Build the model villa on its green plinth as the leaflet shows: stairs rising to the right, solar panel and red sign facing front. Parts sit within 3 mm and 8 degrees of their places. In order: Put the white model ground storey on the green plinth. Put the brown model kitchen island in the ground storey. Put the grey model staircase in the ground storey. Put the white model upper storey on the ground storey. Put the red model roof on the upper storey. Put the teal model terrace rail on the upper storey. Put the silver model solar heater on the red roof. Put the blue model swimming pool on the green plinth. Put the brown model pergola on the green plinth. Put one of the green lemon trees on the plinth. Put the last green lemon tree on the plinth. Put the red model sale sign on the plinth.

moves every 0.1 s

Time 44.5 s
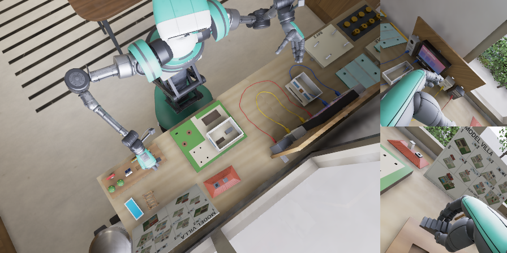C575 R456795280504599490559489420017t515529624i523561625m507561625r490542556l478541551e383716358 L610711387471543415406471517096t515512623i521394624m504394625r487393622l472396602e603758474

R553487513
R553488514499500499500
R553488515
R553489516499500499500
R552489517
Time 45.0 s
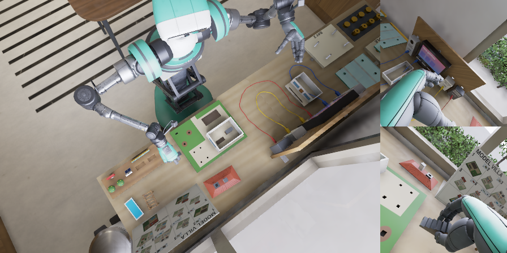C575 R484789287506599488558487419017t515529624i523561625m507561625r490543556l478541551e388736346 L610711387471543415406471517096t515512623i521394624m504394625r487393622l472396602e603758474

R552490518499500499500e535548471
R552491519
R553492520498500500500
R552493520498500500500
R552493521498500499500
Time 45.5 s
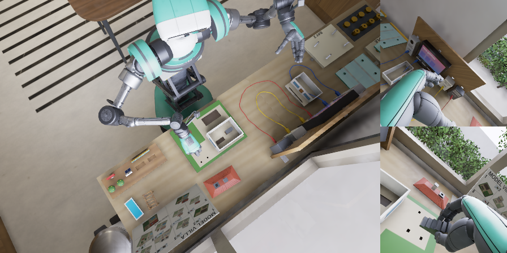C575 R511785296507599486557485419017t515529624i523561625m507561625r490543556l478541551e410758332 L610711387471543415406471517096t515512623i521394624m504394625r487393622l472396602e603758474

R551495522
R551498524498500499500e554516488
R550502524498500498500
R545513521497500497500
R538524517497500497500
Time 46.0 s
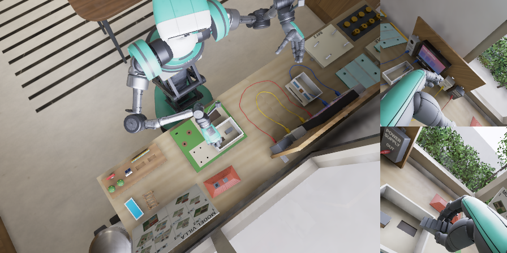C575 R537786307509598483556481419017t515529624i523561625m507561625r490543556l478541551e436768327 L610711387471543415406471517096t515512623i521394624m504394625r487393622l472396602e603758474

R523533510497500498500
R509534504
R500530500
R499521499
R500511499
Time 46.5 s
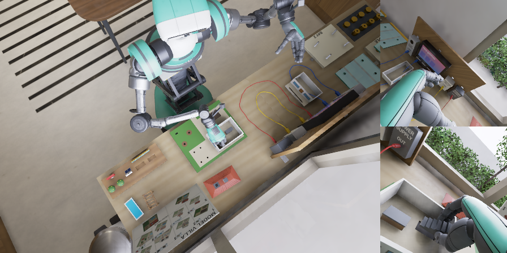C575 R543801310511598481556478420017t515529624i523561625m507561625r490543556l478541551e440774331 L610711387471543415406471517096t515512623i521394624m504394625r487393622l472396602e603758474

hold
hold
R499499501
Re500497498
hold
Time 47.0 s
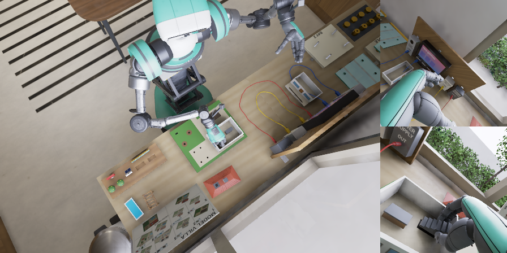C575 R543802310511598481556478420017t515529624i523561625m507561625r490543556l478541551e439774331 L610711387471543415406471517096t515512623i521394624m504394625r487393622l472396602e603758474

hold
R500500500t501514496i500495499
R500500500501501500500
R500501500502501501500
R500502501502501502500
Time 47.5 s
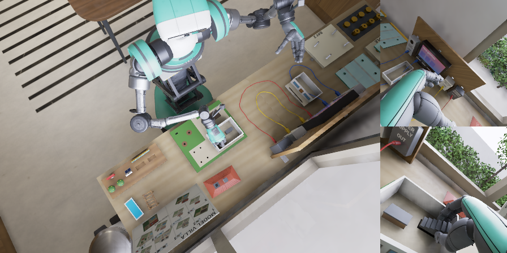C575 R543802310510598482555480419017t515529624i524562625m507561625r490543556l478541551e440774331 L610711387471543415406471517096t515512623i521394624m504394625r487393622l472396602e603758474

R500502500502501502500
R500502500
R500502500
R500503500
R500504500
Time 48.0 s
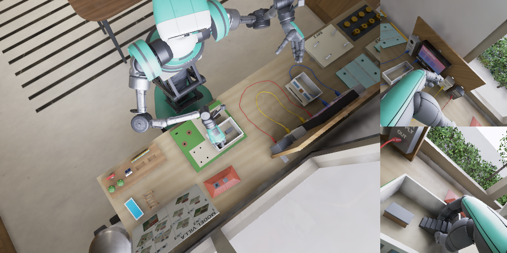C575 R543804310508598484555482418017t515529624i524562625m507561625r490543556l478541551e441775331 L610711387471543415406471517096t515512623i521394624m504394625r487393622l472396602e603758474

R500504500
R500503500
hold
hold
R499501501t501510497i499496499m499495498
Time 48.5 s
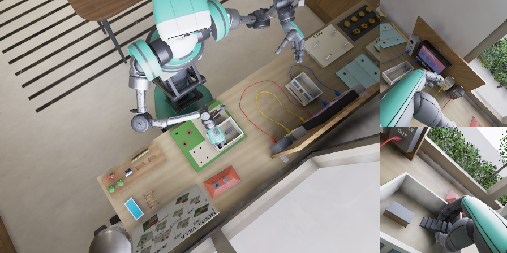C575 R543805310508598484555482418017t515529624i524562625m507562625r490543556l478541551e440775331 L610711387471543415406471517096t515512623i521394624m504394625r487393622l472396602e603758474

Rt500503499i500499499m500498499
Rt500499500i500501500m500501500
R500500500t500498500i500501500
Rt500498500i500502500m500502500
R500500500t500497500i500502500m500502500
Rt500495500i500507500m500507500r500499501l500499501
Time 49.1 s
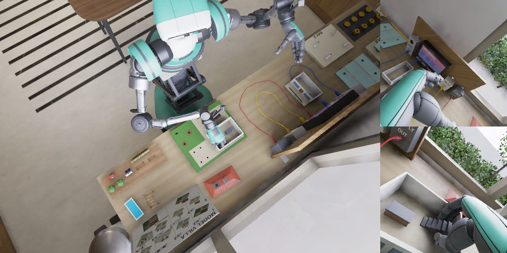C575 R543805310508598484555482418024t515526624i524565625m507565626r490542556l478541551e440775331 L610711387471543415406471517096t515512623i521394624m504394625r487393622l472396602e603758474

Rt500497500r500497503l501498503
Rr500498506l501498505
Ri499501500m500503500
R500499499r500500503
R500494500m500503500r500500502l500500502
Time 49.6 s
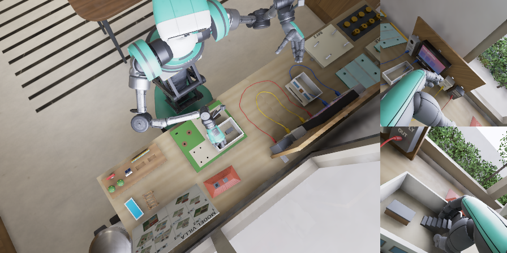C575 R543805310508598484555482418031t515523624i524570625m507569625r490540562l479539556e440775331 L610711387471543415406471517096t515512623i521394624m504394625r487393622l472396602e603758474

R499489500r500500502
R499482501r500500502l500500502
R499477502m500499500r500500502
R499477503r500500502l500500502
R499482502
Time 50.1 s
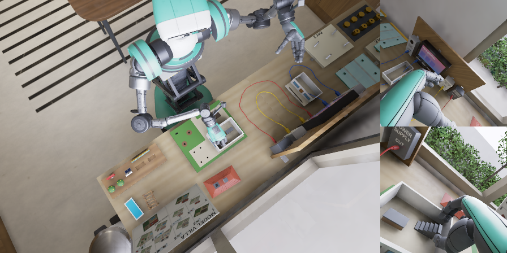C575 R542795311508598484555482418032t515523624i523570625m507571625r490540565l478539559e441773330 L610711387471543415406471517096t515512623i521394624m504394625r487393622l472396602e603758474

R499490501
R500496500
hold
hold
R496491497 L506507501502498500500r500502500l500501501
R490482493e492489495 L513515502504496501500t500495501i500502501m500501500
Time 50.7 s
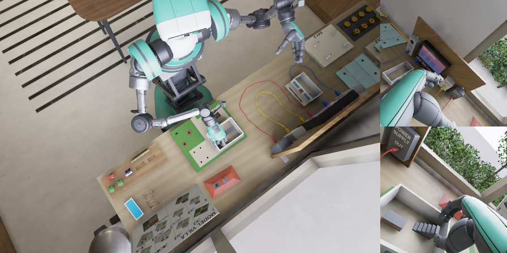C575 R542792311508598484555482418032t515523624i523570625m506571625r490540566l478539559e442772329 L611712387472544415406471516096t515512623i521394624m504394625r487394622l472396602e603758474

R482473486 L520525503507494502500t500498501m500502500
R475470481 L526531504509492502500t500494501i500504501m500503500
R467470476 L531537505511491501500t500502500i500501500m500501500
R461471474 L534540505512490501500i500499500
R457473474 L534541505512490501500
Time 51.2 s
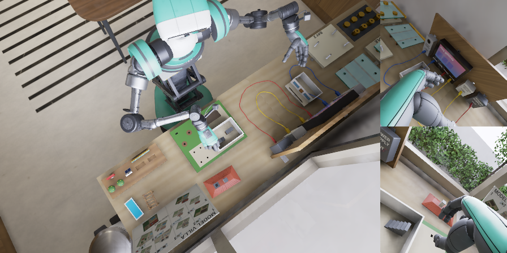C575 R528778300509598484555482418032t515523624i523570625m507571625r490540566l478539559e429764327 L625729389482557420406467498096t515510624i521397625m504396625r488395622l472397603e601762477

R455475476 L534541505513490500500
R454477478e455475508 L534541505513490500500
R453477480 L534541504513490499500
R451476483 L534541504513490499500
R450476486 L535541504513490498500
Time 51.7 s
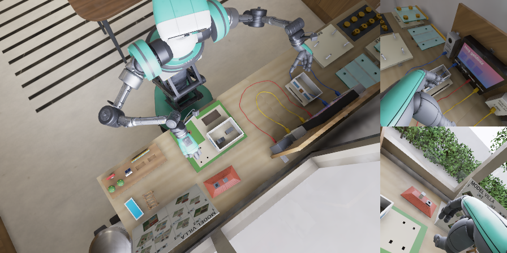C575 R504765289509598483555481418032t515523624i523570625m507571625r490540566l478539559e406751332 L643751391495573432408470475096t515511623i521396625m504396625r488395622l472397603e600762481

R449477489 L535541505513491498500
R449478492 L534541505512491497500
R448479495 L534541504512491497500
R448480497 L534541503513491496500
R450482499 L535541503513492496500
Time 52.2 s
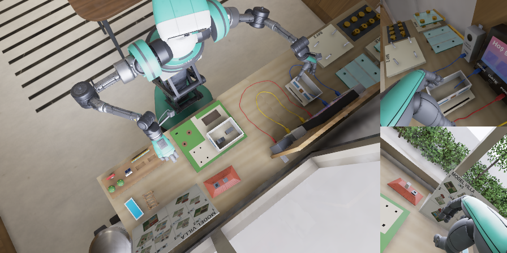C575 R477754286509598483555481419032t515523624i523570625m507571625r490540566l478539559e384726352 L662773394507586450412482456096t515511623i521396625m504396625r488395622l472397603e601760478

R455486501 L534541503513492496500
R466490501 L531538503512493496500
R476494501 L527533501511494495500
R487497500 L521525500508496496500
R495499500500500500500 L514517500505497497500
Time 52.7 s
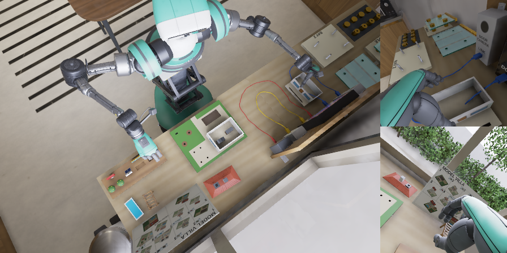C575 R462749286509598482555481419032t515523624i523570625m507571625r490540566l478539559e379714369 L677791396518594470417498444096t515511623i521396625m504396625r488395622l472397603e602765467

L507508500
L502503500501499499500
hold
hold
hold
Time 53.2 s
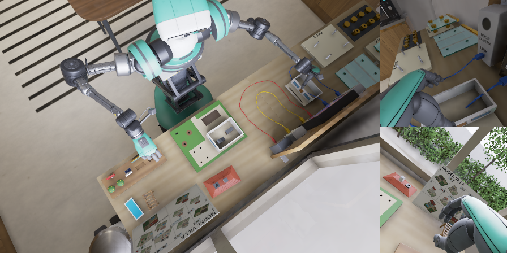C575 R462749286509598482555481419032t515523624i523570625m507571625r490540566l478539559e379714369 L679794396520594472418500443096t515511623i521396625m504396625r488395622l472397603e602765465

hold
L501506497
L502513495
L502519495499501500500
L502520496
L501518497e499502498
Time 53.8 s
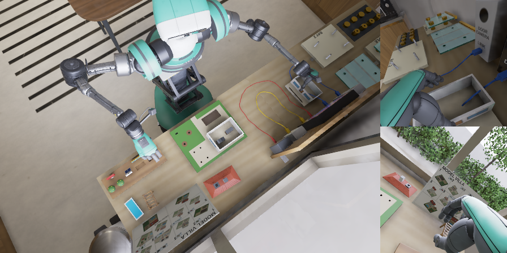C575 R462749286509598482555481419032t515523624i523570625m507571625r490540566l478539559e379714369 L680800394519594471418500443096t515511623i521396625m504396625r488395622l472397603e601768464

L501513498
L501506500
hold
hold
Lt500494501i500504501m500503500r500503500
L500500500t500492501i500506501m500505500r500505500l500502501
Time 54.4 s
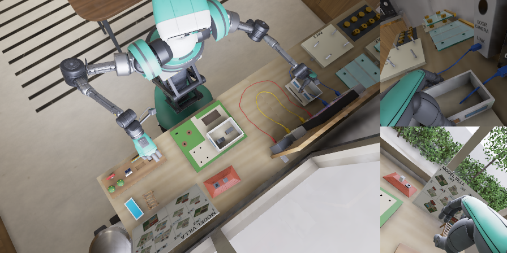C575 R462749286509598482555481419032t515523624i523570625m507571625r490540566l478539559e379714369 L680804394519594471418500443096t515509624i521397625m504396625r488396622l472397603e601768464

Li500506500m500505500r500505500
Lt500495500i500504500m500505500r500505500
Lt500496500i500503500m500505500r500505500
Lt500496500i500504500m500505500r500505500
Lt499495500m500505500r500505500l500497498
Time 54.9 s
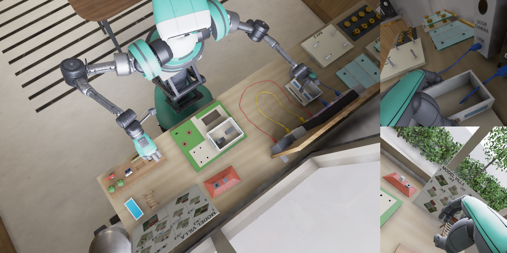C575 R462749286509598482555481419032t515523624i523570625m507571625r490540566l478539559e379714369 L680804394519594471418500443081t516500624i521405626m504404625r488404622l472399604e601768463

Lt499500500i500503500m500505500r500505500
Li500499500m500505500r500505500
Lt500488501i500505501m500502500r500501500l500499500
Lt501473500i500511501m500504500r500502500
Lt502463497i500517500m500507500r500504500l500501501
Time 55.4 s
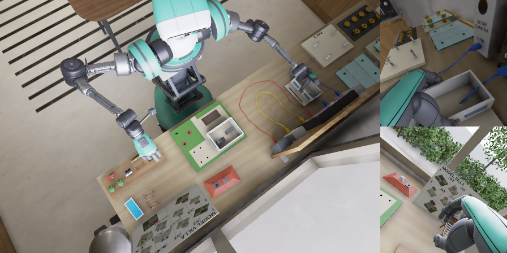C575 R462749286509598482555481419032t515523624i523570625m507571625r490540566l478539559e379714369 L680804394519594471417500444075t515498625i521408626m504407625r488407621l472395602e601768463

hold
Lt501467496m500509499
Ll500501501
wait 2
L500493500
L500486500
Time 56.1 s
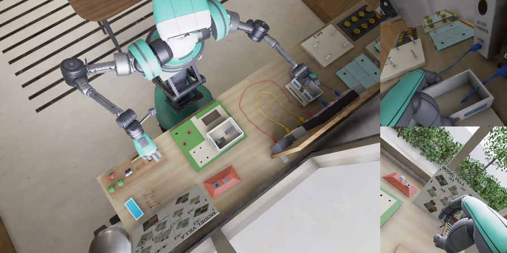C575 R462749286509598482555481419032t515523624i523570625m507571625r490540566l478539559e379714369 L680803394519594471417500444074t516496625i521407626m504407625r487407621l472398603e601768463

L500479500
L499476500
L499475500
L500477501
L500481501
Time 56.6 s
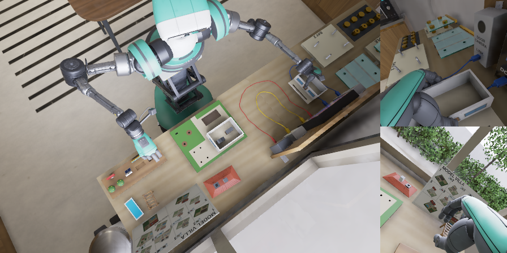C575 R462749286509598482555481419032t515523624i523570625m507571625r490540566l478539559e379714369 L680792394520594471418500443074t516496625i521407626m504407625r487407621l472398603e603765463

L500485500
L500491500
hold
hold
L499499500
L498498500t499468497
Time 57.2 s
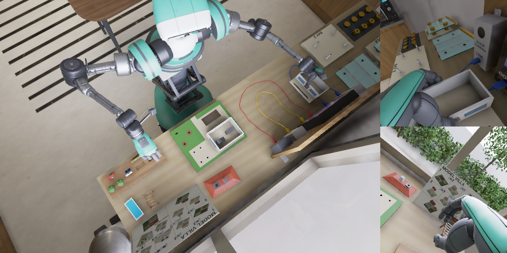C575 R462749286509598482555481419032t515523624i523570625m507571625r490540566l478539559e379714369 L680789394519594471417500444074t516496625i521407626m504407625r487407621l472398603e603764463

L491494499500502500500
L482489497500504500500
L470483494500508500500
L461480490500511501500
L455478486500513501500e500493515
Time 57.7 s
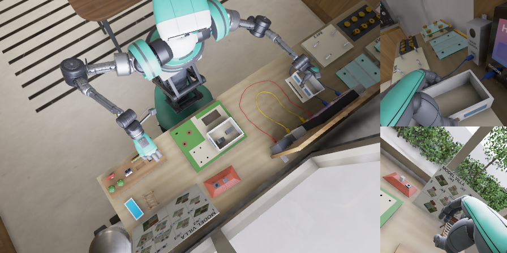C575 R462749286509598482555481419032t515523624i523570625m507571625r490540566l478539559e379714369 L669783391517594470412500452074t514497625i521408626m504407625r487407621l472398603e603763468

L452478481500514500500e501494510
L452479478500515500500e501497503
L452481474500516501500e501501496
L453484471499517501500t502468497i499517500
L453487469500517501500
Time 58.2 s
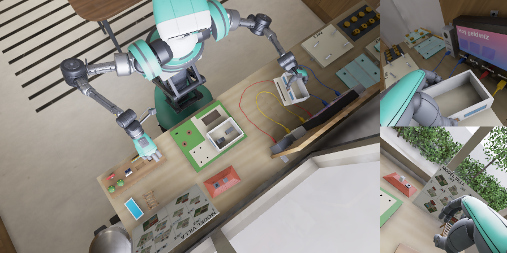C575 R462749286509598482555481419032t515523624i523570625m507571625r490540566l478539559e379714369 L645774380508594466403500477074t514497625i521408626m504407625r487407621l472398603e603762468

L454490468500517501500
L454492467500518501500
L454494466500518500500
L454495466500518500500e499506477
L454497467500518500500
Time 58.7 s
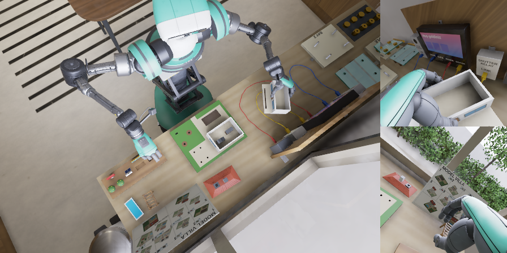C575 R462749286509598482555481419032t515523624i523570625m507571625r490540566l478539559e379714369 L620771363498594466400500508074t515497625i520408626m504407625r487407621l472398603e603766457

L454498468499518501500
L454499468499519501500
L454499468500519500500
L453500467500519500500
L453500467500518500500e493503471
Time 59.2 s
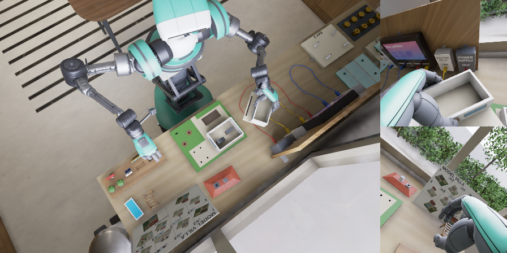C575 R462749286509598482555481419032t515523624i523570625m507571625r490540566l478539559e379714369 L596770347487594469408500540074t515497625i520408626m504407625r487407621l472398603e600770443

L454501468499518501500e492502471
L454501468500518501500e490502471
L454502467500519501500e488502470
L455502466499519500500e486500470
L456504466499518500500e485501470
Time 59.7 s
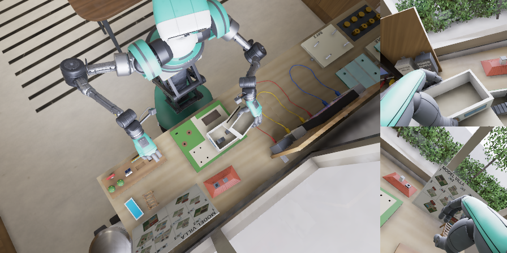C575 R462749286509598482555481419032t515523624i523570625m507571625r490540566l478539559e379714369 L572772330477594475426500568074t515497625i520408626m504407625r487407621l472398603e594771427

L457505466500517500500e484499470
L464508469500515500500
L472510475499512500500
L484513486499507501500
L494515495
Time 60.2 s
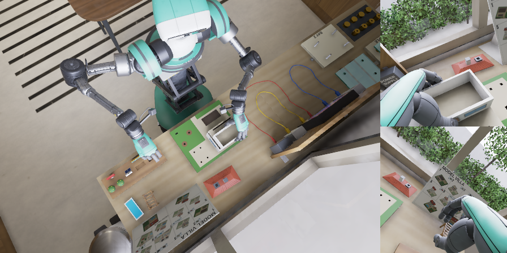C575 R461749286509598482555481419032t515523624i523570625m507571625r490540566l478539559e379714369 L555776316472594481444500583074t515497625i520408626m504407625r487407621l472398603e587771416

L500510500
L501504501500500500500
hold
L500499500
hold
L500501500
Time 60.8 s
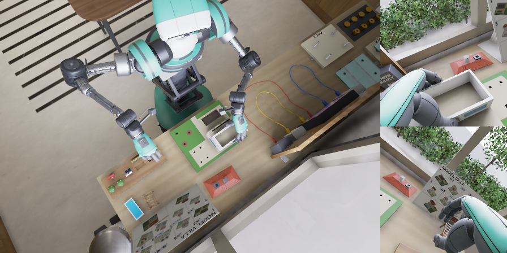C575 R462749286509598482555481419032t515523624i523570625m507571625r490540566l478539559e379714369 L555779316471594481445500583074t515497625i520408626m504407625r487407621l472398603e586772417

L500503501
L500505501
L500505501
L499505501
L499504501
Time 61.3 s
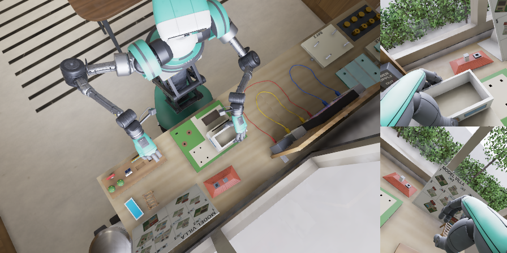C575 R462749286509598482555481419032t515523624i523570625m507571625r490540566l478539559e379714369 L554782316471594481445500583074t515497625i520408626m504407625r487407621l472398603e586774418

L500503501
L500503500
L500503500
L500503500
L500502501
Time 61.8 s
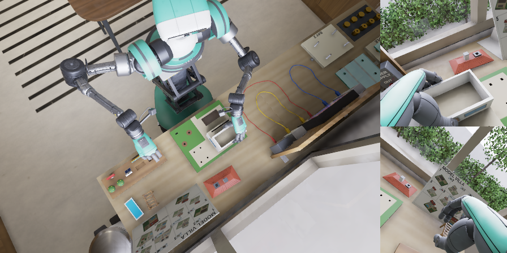C575 R462749286509598482555481419032t515523624i523570625m507571625r490540566l478539559e379714369 L554784316471594481445500583074t515497625i520408626m504407625r487407621l472398603e586774418

L500502501
L500502500
Lt500468497m501509500r501506501
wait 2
L500501501t500484500i500509501m500505500r500503500
Lt501500500i499500500m499500500r500500499
